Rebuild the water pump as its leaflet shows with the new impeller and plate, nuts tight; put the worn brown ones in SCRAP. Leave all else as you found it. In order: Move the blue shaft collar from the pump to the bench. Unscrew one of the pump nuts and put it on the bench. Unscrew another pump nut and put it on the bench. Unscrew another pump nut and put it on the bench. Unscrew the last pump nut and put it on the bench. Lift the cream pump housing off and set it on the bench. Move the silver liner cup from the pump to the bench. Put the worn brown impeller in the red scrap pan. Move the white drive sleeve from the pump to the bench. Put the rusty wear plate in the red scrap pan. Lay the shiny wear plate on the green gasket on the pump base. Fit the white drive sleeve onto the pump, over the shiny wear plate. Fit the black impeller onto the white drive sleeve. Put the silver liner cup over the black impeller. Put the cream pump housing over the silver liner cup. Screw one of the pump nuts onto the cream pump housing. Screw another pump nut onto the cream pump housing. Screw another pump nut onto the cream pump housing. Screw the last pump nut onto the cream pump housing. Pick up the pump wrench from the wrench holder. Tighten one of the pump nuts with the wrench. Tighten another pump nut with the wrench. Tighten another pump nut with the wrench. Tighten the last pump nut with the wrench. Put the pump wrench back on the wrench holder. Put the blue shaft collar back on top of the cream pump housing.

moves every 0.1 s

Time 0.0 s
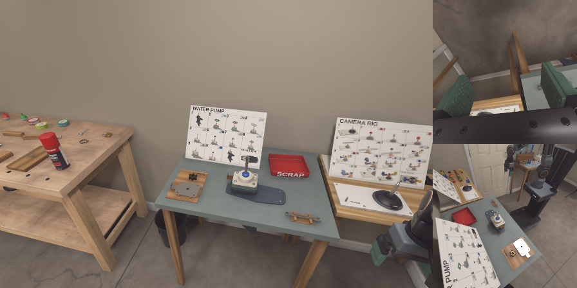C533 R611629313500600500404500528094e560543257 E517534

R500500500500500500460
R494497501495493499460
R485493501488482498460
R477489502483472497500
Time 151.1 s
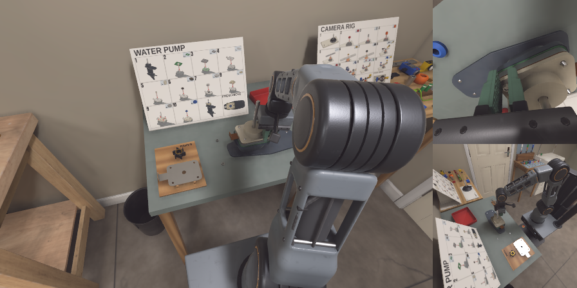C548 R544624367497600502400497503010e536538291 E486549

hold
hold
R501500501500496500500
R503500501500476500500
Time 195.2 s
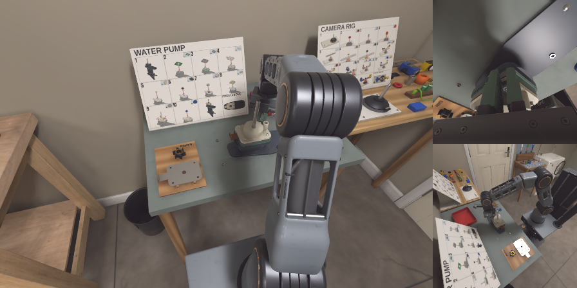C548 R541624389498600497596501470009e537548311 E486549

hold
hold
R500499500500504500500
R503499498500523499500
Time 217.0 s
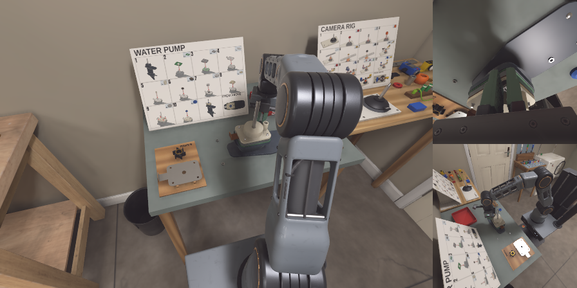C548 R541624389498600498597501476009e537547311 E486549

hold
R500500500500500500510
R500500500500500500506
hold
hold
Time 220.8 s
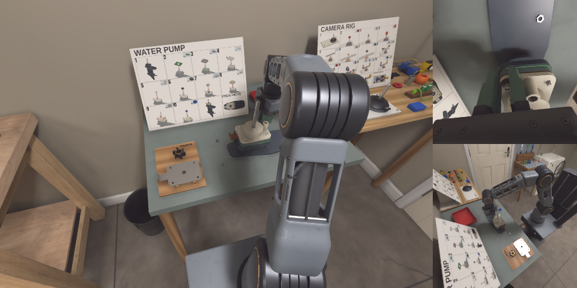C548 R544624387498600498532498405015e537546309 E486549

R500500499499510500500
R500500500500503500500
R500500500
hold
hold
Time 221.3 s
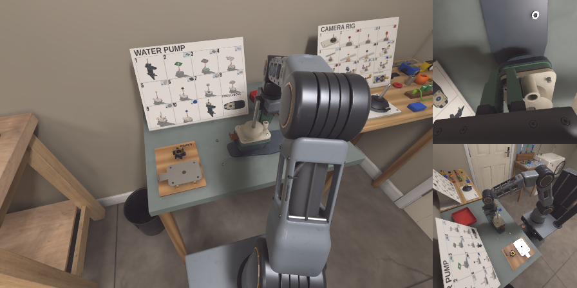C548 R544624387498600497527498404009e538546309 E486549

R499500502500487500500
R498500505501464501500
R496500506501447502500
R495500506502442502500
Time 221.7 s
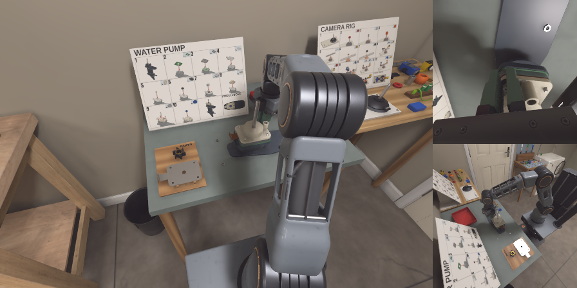C548 R543624388498600497566499425009e537547310 E486549

R495500504502449502500
R496500502502461501500
R497500501501475501510
R499500501500489501506
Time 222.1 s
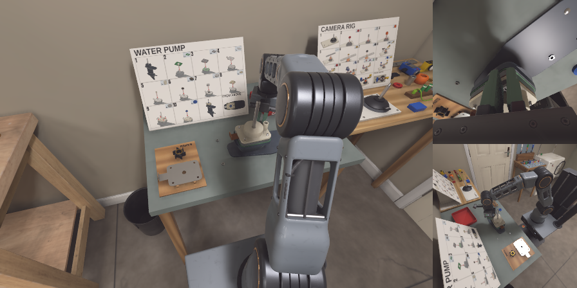C548 R541624389498600497596501473009e537547311 E486549

R500500500
hold
hold
hold
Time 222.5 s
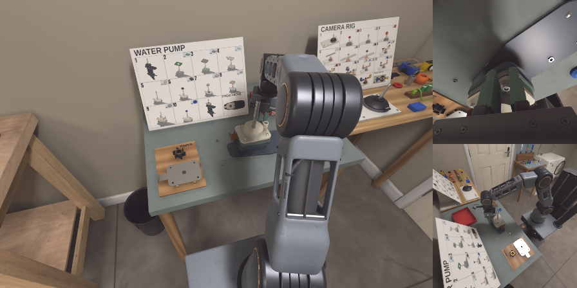C548 R541624389498600497597502475015e537547311 E486549

R501500500500513499500
R504500498499535499500
R505500496499552499500
R506500495499558498500
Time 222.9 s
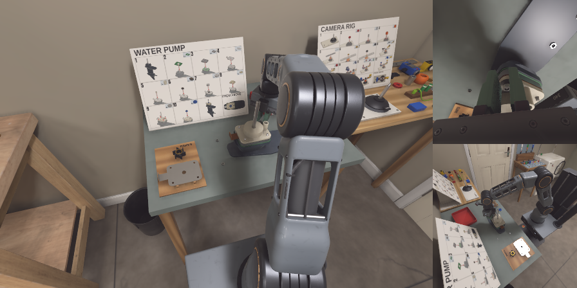C548 R542624388497600497578500437015e537547310 E486549

R504500495499552498500
R503500496499540499500
R501500497499524500485
R501500499499511500500
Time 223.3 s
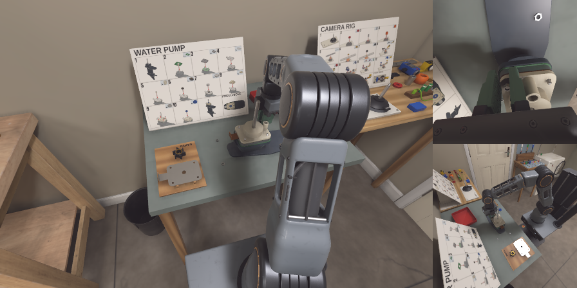C548 R544624387498600497530498404015e537546309 E486549

R500500500
hold
hold
hold
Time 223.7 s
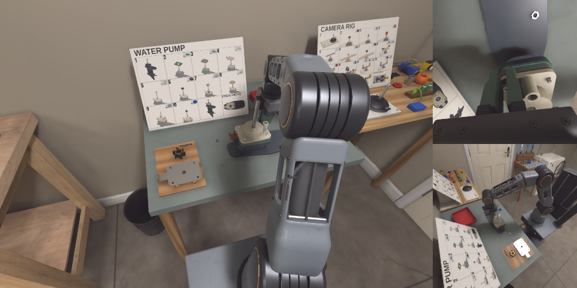C548 R544624387498600497527497404009e538546309 E486549

R499500502501486500500
R497499505501463501500
R496499506501449502500
R495498505502449502500
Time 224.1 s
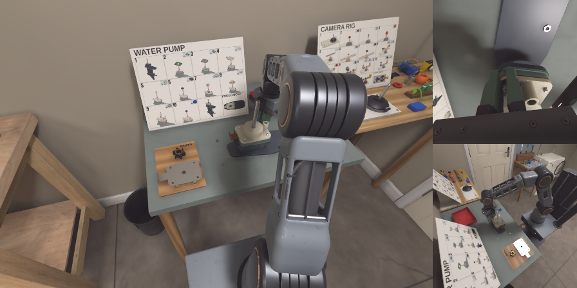C548 R543624388498600496565499424009e537547310 E486549

R496498503502463501500
R498498501501482501500
hold
hold
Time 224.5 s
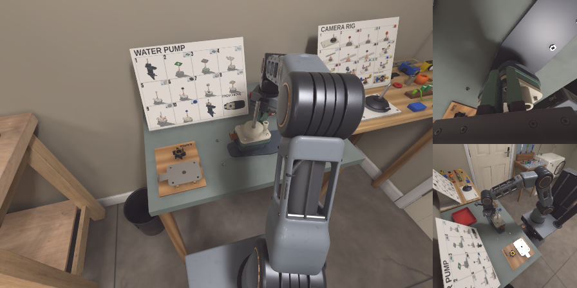C548 R542623389498600497587501450009e537547310 E486549

hold
R500497500
R501494501
R505491504500501500500
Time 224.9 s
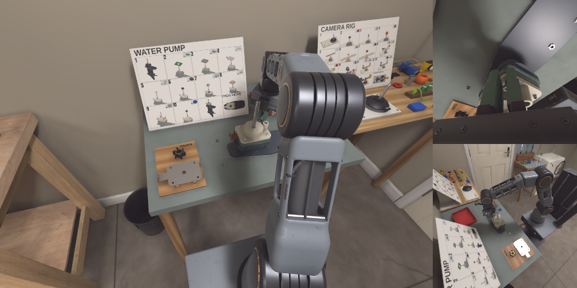C548 R542622389498600497587501450009e537547310 E486549

R511491507500503499500
R519502507501506499500
R525516506501510499500
R531532505501513499500
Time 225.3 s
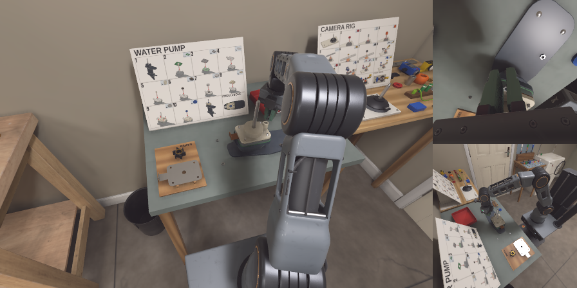C548 R551624392498600498581500441009e540549313 E486549

R533540504501514498500
R525541502501511498500
R513535501501506499500
R504527500
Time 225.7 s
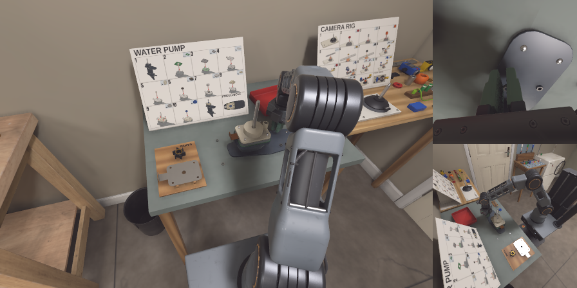C548 R560640393500600500572500431009e544554318 E486549

R501519500501501500500
R500510500
hold
R500502500
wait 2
R500501500
R500500500500500500511
hold
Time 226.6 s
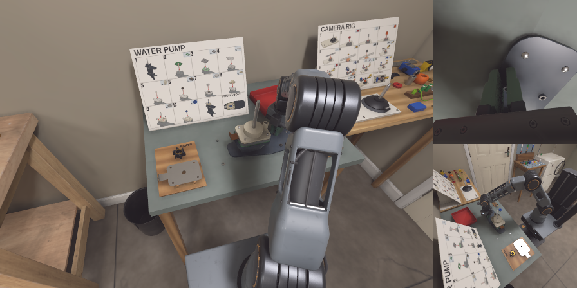C548 R560643393500600500572500430009e545555320 E486549

hold
hold
hold
hold
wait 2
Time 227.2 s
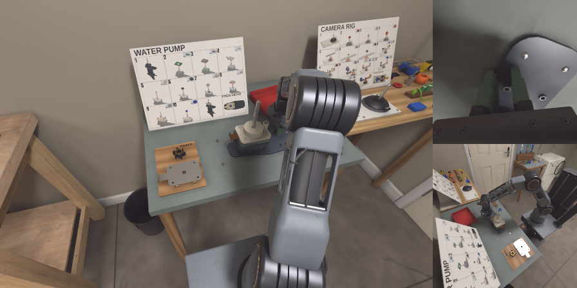C548 R560643393500600500572500430020e544555320 E486549

R500494500
R500487500500500500540
R498476500501501498540
R496467500503502496540
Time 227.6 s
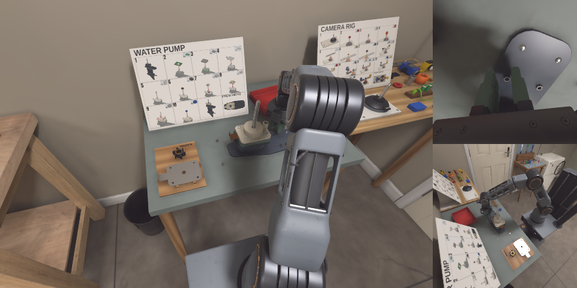C548 R559636393502600501571500430020e544553318 E486549

R491456499506503492540
R486448498510505488540
R482444498512507485540
R482444498513508484540
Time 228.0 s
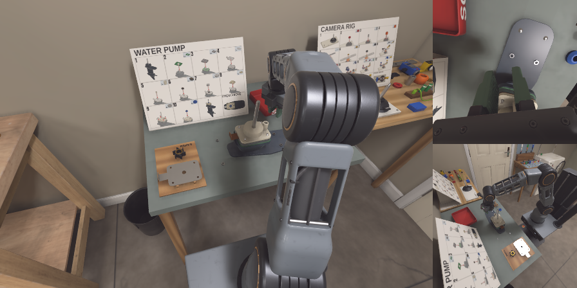C548 R553615392520597515565498424027e538544306 E486549

R482446497513508484540
R480449496513508483540
R478461492513508483540
R476477488512508482534
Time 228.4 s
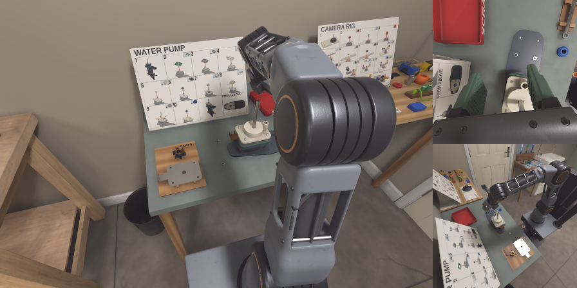C548 R545596389545584529555499417063e532539294 E486549

R475496482511508482500
R473511478511508482500
R472525474510508482500
R473533474509507482500
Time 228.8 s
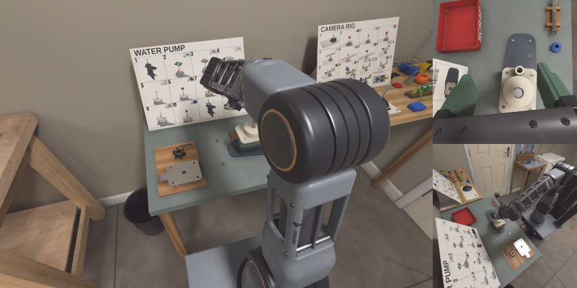C548 R533602380569564534545499411083e527538289 E486549

R481535479507506485500
R491532486506505489500
R503528494504504494500
R512525501502502497500
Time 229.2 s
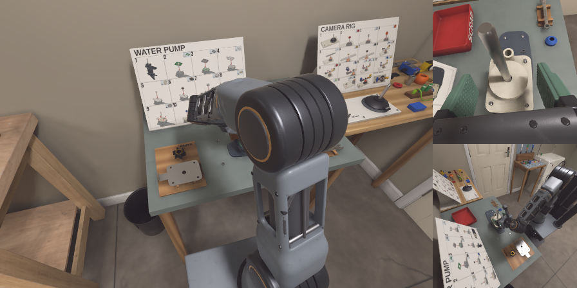C548 R531614375579551534540500408083e522541295 E486549

R516520505
R514515505
R507508503
R503503501500500500460
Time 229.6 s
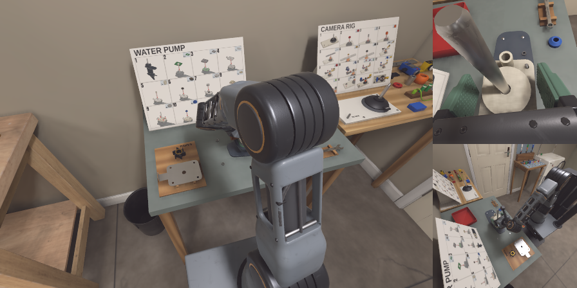C548 R536620377580550534539500408083e521542299 E486549

R500500500500500500460
R500499500500500500460
hold
hold
R500500500500500500460
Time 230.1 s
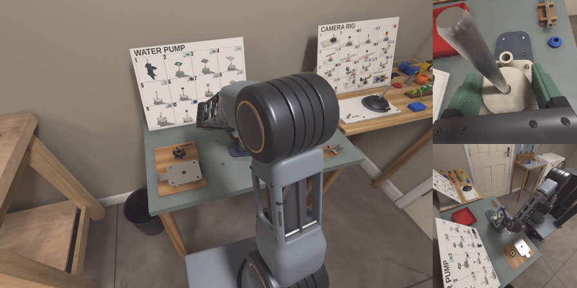C548 R536619377580550534539500408066e521542299 E486549

R500500500500500500460
R500500500500500500490
R500500500500500500490
R500500500500500500490
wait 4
R500487500
R500473500
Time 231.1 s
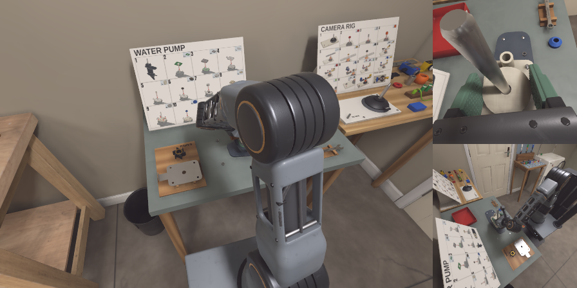C548 R536618377580550534539500408064e522542298 E486549

R500461500
R500457500
R500456500
R500456500
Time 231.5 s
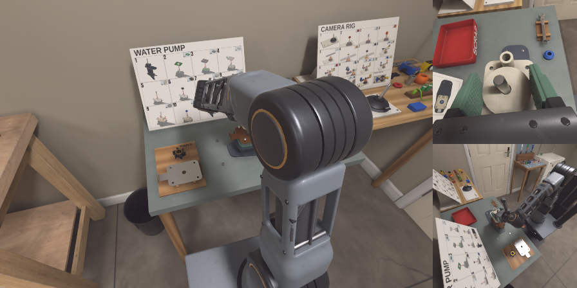C548 R536601377579550534539500408064e525539290 E486549

R500456501
R500458500
R500465495
R501474489
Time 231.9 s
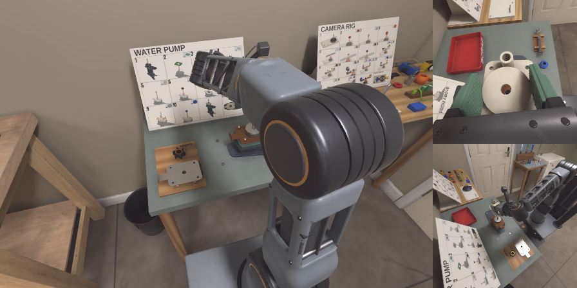C548 R536584376579550534539500408064e528537284 E486549

R502486478
R504497469
R507508468
R510519474
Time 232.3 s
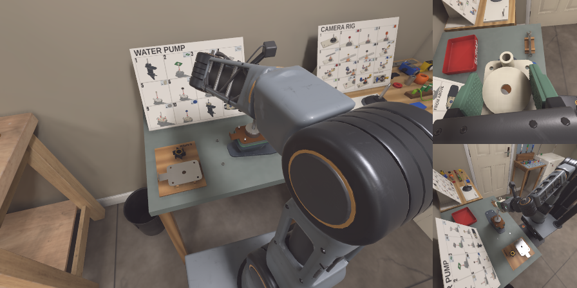C548 R537582365579550534539501408064e532536274 E486549

R514533483
R519543488
R522550491
R523553491
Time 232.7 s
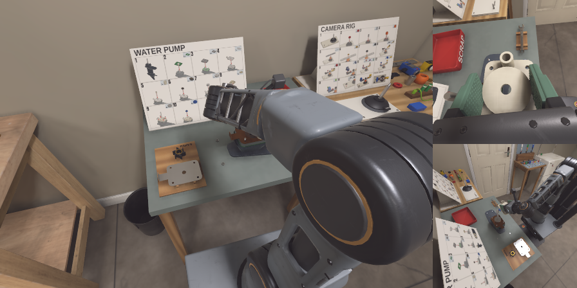C548 R545598359580550534539500408064e533536272 E486549

R522554490
R521553490
R518551492
R514548494
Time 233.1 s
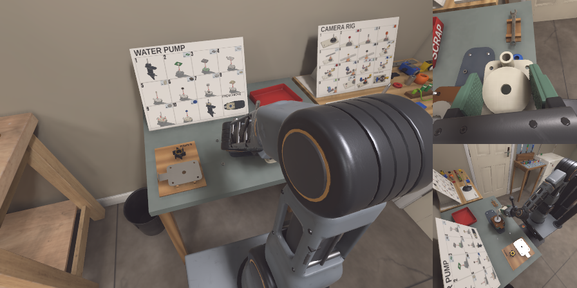C548 R553621356580550534539500408064e530536281 E486549

R508542496
R503534497
R501523499
R500514500
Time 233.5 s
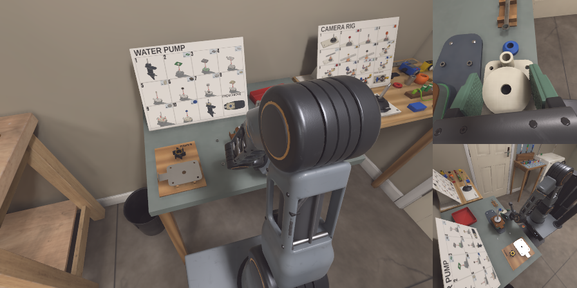C548 R556636354580550534539500408064e527540294 E486549

R500509500
R500508500
hold
hold
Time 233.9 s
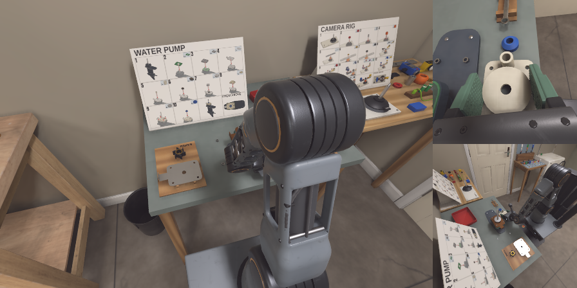C548 R556638355580550534539500408064e527541297 E486549

hold
R500500500499501500520
hold
hold
hold
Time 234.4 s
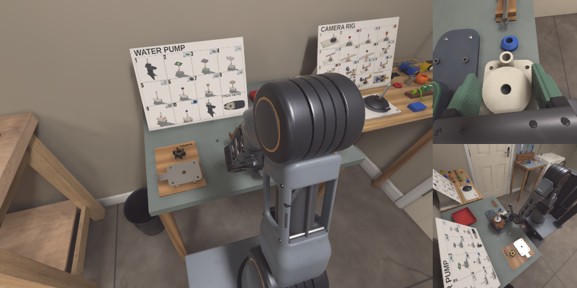C548 R556638355580550533539500408075e527541297 E486549

hold
hold
hold
hold
R493490498
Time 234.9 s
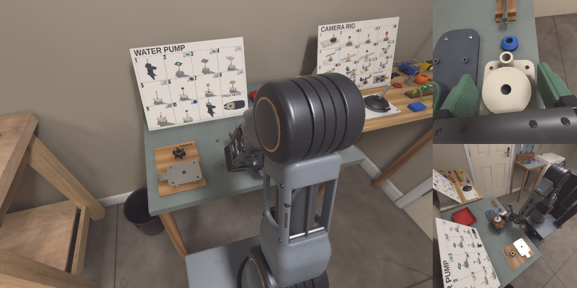C548 R556638354580550533539500408084e527541297 E486549

R485479496500499500488
R478471495
R474467497500500500500
R468462500
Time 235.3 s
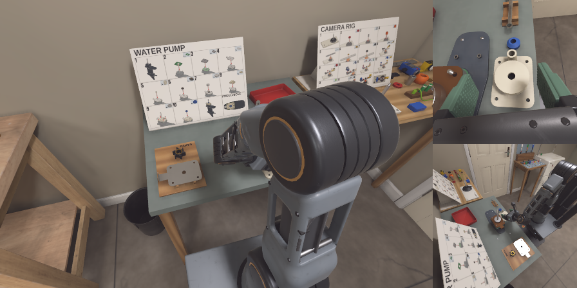C548 R546626353580550534539500408083e527538286 E486549

R463460503
R465464508
R470472515
R476484526
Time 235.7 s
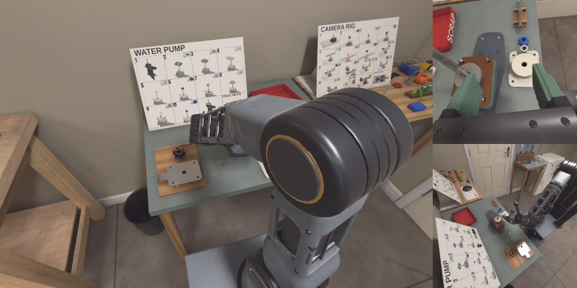C548 R532612357580550534539500408072e527537281 E486549

R482495536
R491505539
R501511536
R510516527
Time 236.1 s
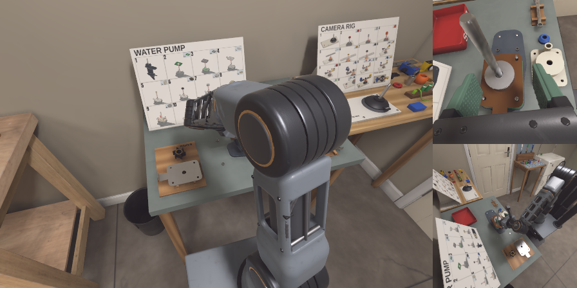C548 R529614372580550533539499408072e521540293 E486549

R515518519
R516517511
R514513507
R508508503
